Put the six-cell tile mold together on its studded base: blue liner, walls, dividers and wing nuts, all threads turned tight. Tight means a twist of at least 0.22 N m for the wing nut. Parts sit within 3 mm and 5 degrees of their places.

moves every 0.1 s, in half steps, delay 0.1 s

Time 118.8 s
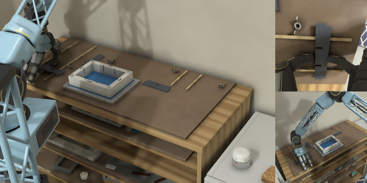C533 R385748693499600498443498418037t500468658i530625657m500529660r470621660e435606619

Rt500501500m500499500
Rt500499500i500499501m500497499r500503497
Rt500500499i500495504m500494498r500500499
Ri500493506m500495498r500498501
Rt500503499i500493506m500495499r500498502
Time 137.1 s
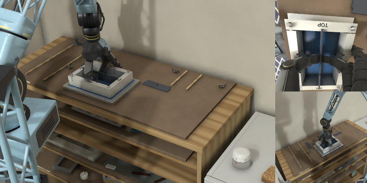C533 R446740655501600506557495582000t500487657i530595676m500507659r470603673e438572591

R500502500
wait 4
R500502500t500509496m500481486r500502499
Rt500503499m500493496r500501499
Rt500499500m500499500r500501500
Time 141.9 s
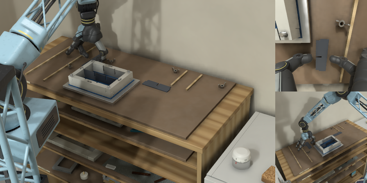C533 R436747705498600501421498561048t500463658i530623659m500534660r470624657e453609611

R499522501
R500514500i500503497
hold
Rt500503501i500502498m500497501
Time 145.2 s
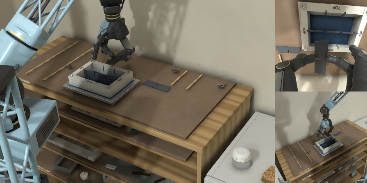C533 R467723662500600505418497556030t500472658i530595676m500525660r470594676e468579572

R491530484501500501500
R487536479503500503500
R487532479
R491528484
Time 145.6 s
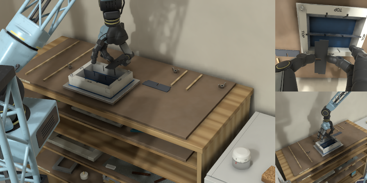C533 R465728660499600506418496557030t500472658i530595676m500525660r470594676e468580572

R494524490
R497520497
R500518500501500501500t500504498m500493497
R500514500500500500500t500501499m500498499
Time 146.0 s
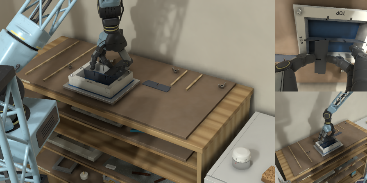C533 R464733658499600506418495557030t500472658i530595676m500525660r470596676e469581573

Rt500499500m500501500
R497508500
Rt500498500m500502500
hold
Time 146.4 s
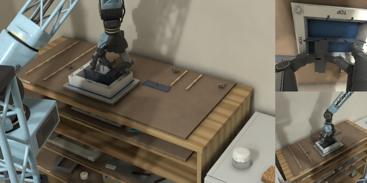C533 R464734657497600509418493557031t500471658i530595676m500525660r470597675e470581572

Rt500496500m500504500
Rt500494500i500510495m500507500r500507497
Rt500493500i500517491m500507500r500513493
Rt500495500i500517490m500505500r500523486
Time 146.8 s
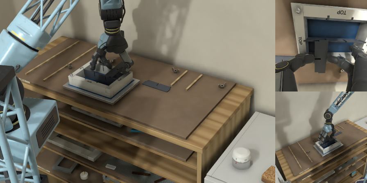C533 R464734657497600509418493557038t500468657i530596675m500529660r470598674e470581572

Ri500516489r500519487
Ri500513491r500517486
Ri500509493r500507494
Ri500506495
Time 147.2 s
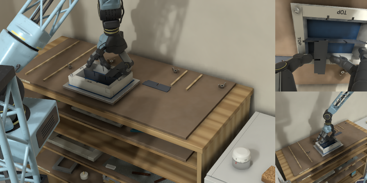C533 R464735658498600507418495557047t500463657i530618662m500534660r470622659e469582574

hold
Ri500505496r500499501
hold
R500494500
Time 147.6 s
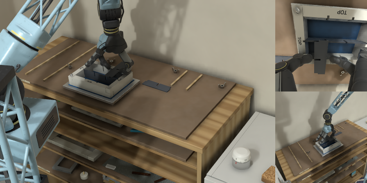C533 R464735657499600506418495557048t500463657i530621661m500534660r470625656e469582574

R501472501e501488483
R501450504500504500500t500501501m500498500e493478477
R501454507496522496500t500505501m500495500e472472495
R501476507493544493500t500508500m500491500
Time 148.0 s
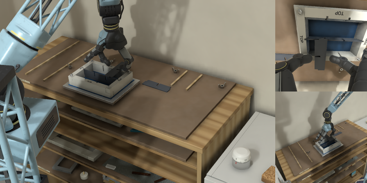C533 R464730658499600507418495557047t500463658i530625657m500534660r470625657e469579571

R501490510492558488500t500510500m500495500
R501494507492564485500t500506500m500495500
R501494507494566484500t500504500m500495500
R499496508495566483500t500502500
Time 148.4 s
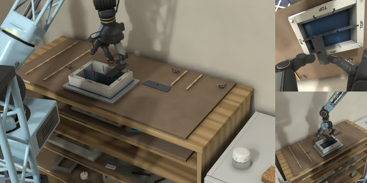C533 R465726659507600500446504584032t500472658i530625657m500527660r470625657e457574578

R501496510497566481500t500502500
R499496508498564480500t500499499i500499500m500498499e441498545
R499496508501564477500t500502498i500497502m500495498r500497502
R502498509503564476500t500502500i500501500m500501500r500499500
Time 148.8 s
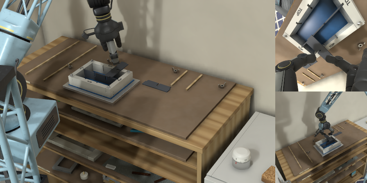C533 R465725661518598492492510599026t500474658i530624657m500522660r470625657e444573588

R501498510504562475500t500501500i500501500m500498500
R501498510504562475500t500501500i500502499m500502501r500502498
R502498509506562473500r500502499e447514539
R501498510509560471500e448516538
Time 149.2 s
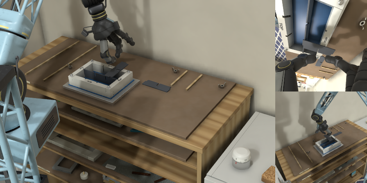C533 R466725663528594483540504592023t500475658i530625657m500521659r470624657e431574597

R501500510510558469500
R501500510513558470500
R501498510515558468500
R502498509516558467500
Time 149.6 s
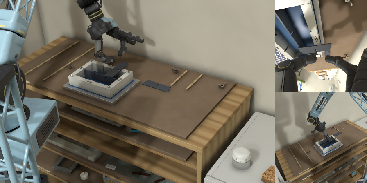C533 R466725665538589476574486565024t500475657i530625657m500522660r470625657e420578605

R501500510516556464500
R501500507518554463500
R501502507521552463500
R501502507522552462500e450534531
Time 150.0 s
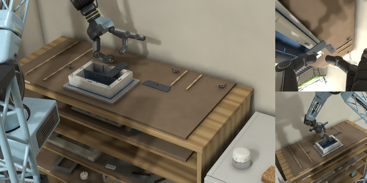C533 R467724666548582468587460527024t500475657i530625657m500522660r470625657e408584612

R501502507522550462500
R501502507524548460500
R500504506525548459500
R500506506524544460500
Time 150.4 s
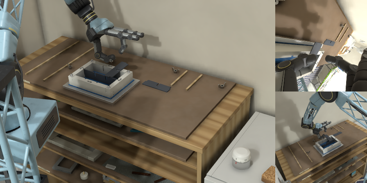C533 R467724667556574462575436486024t500475657i530625657m500522660r470625657e397591619

R502518509516530473500
R505530509509514486500
R505544506
R501548501
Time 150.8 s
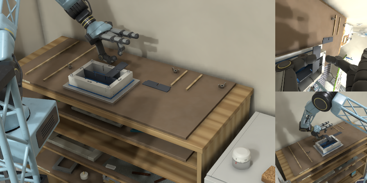C533 R468728669561567457555426462024t500475657i530625657m500522660r470625657e389600624

R500534500
R500512500
hold
hold
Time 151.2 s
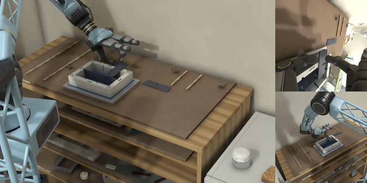C533 R468735669561567457555426462024t500475657i530625657m500522660r470625657e389605627

R503506495
R506510489
R508512488500498500500
R506510489
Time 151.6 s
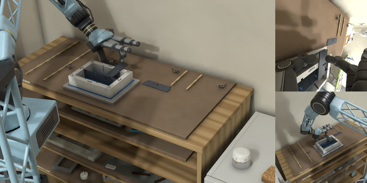C533 R469736668561567458555426462024t500475657i530625657m500522660r470625657e389605627

R508508491
R510502491
R512500492
R510498494t500500501
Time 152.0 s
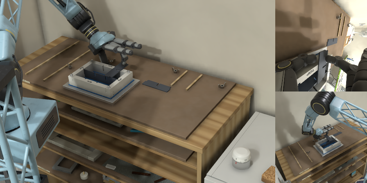C533 R470737666561567458555426462024t500475657i530625657m500522660r470625657e389605627

R510500494e510496499
R509500492e510496499
R506500495
hold
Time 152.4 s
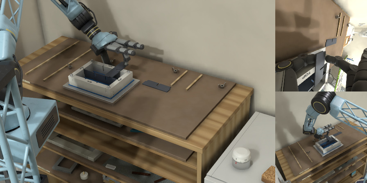C533 R473737665561567458555426462024t500475658i530625657m500522660r470625657e391605627

R500492500
R500486500
R500482500
R499482499
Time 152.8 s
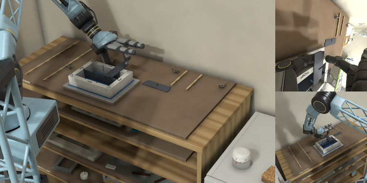C533 R473736665561567458555426462024t500475658i530625657m500522660r470625657e391603626

hold
hold
hold
Rt500504499m500497500
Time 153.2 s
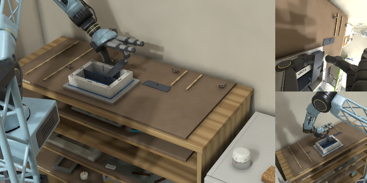C533 R473733665561567458555426462024t500475658i530625657m500522660r470625657e391602625

R500498500t500505499m500495500
Rt500505500
Rt500504500m500495500
Rt500503500m500495500
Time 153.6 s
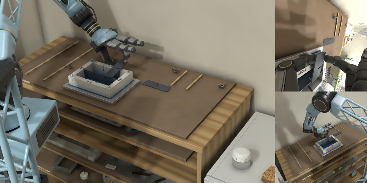C533 R473733665561567458555426462016t500479658i530625657m500518660r470625657e391602625

Rt500503500m500495500
Rt500504500m500495500
Rt500504500m500495500
Rt500505500m500495500
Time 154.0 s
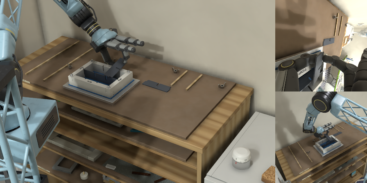C533 R473733665561567458555426462007t500482658i530625657m500513660r470625657e391602625

Rt500505500m500495500
Rt500502498m500497498
Rt500505496i500496503m500490494r500496503
Rt500508494i500493506m500484489r500493506
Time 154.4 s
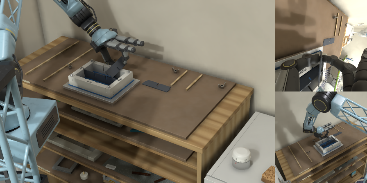C533 R473733665561567458555426462001t500486659i530625657m500509661r470625657e391602625

Rt500509494i500490508m500483489r500492506
Rt500511494i500492506m500482489r500492506
Ri500495504m500482489r500492506
Rt500511494i500498501r500492505
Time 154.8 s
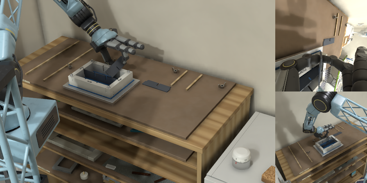C533 R473733665561567458555426462000t500486657i530611668m500508659r470616664e391602625

Rm500481488r500492505
Rt500512493i500499500r500492505
R497482497i500495503m500480487r500492505
R492450494i500493504r500492505
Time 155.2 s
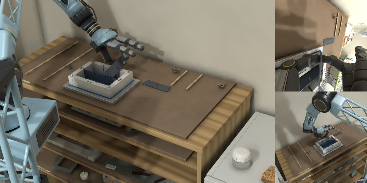C533 R473733665561567458555426462000t500486657i530608670m500507659r470607670e391602625

R485440486505500509500t500513493i500493504m500479486r500493504
R483460481516500524500
R483484475523500535500t500514492i500496502m500477484
R476494473526502541500e575414428
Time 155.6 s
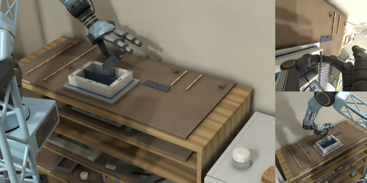C533 R470724662556573462561432459000t500487657i530601674m500508659r470598675e392590618

R471496470527502543500r500499500e581420426
R471498470527502543500i500498501e581428423
R472498471527500543500e577440427
R475500474527500543500r500498501e569452433
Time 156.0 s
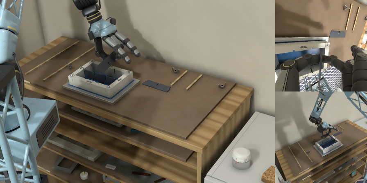C533 R464724657532592478576461448000t500487657i530599675m500508659r470597676e407574603

R477508477525500537500e564466446
R477524477520502528500
R481530482512502519500
hold
